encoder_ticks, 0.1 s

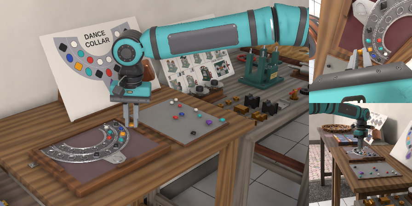R joints -19 16 87 0 78 88, 773 239 903, 0 -1 -100, 93 36 0, 14. Camera 255 1126 1450, 40 -81 -43, -89 -45 1
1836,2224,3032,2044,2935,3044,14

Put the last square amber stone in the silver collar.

1799,2288,2944,2047,2956,3062,0
